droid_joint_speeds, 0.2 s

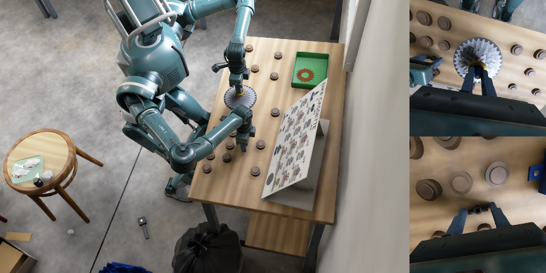R joints 91 43 -103 108 -93 78 -119, 433 -172 14, 0 0 -100, -6 100 0, 54. L joints 106 17 -94 106 -75 86 -91, 376 2 148, 1 -1 -100, -3 100 -1, 17. Torso joints 329. Base. Camera 691 -1012 1462, -25 48 -84, 95 27 -13

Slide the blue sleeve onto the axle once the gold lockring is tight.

[0.00, 0.00, 0.00, 0.00, 0.00, 0.00, 0.00, 0.67, 0.01, 0.00, 0.00, 0.00, 0.00, 0.00, 0.00, 0.71, 0.000, 0.000, 0.000, 0.00]
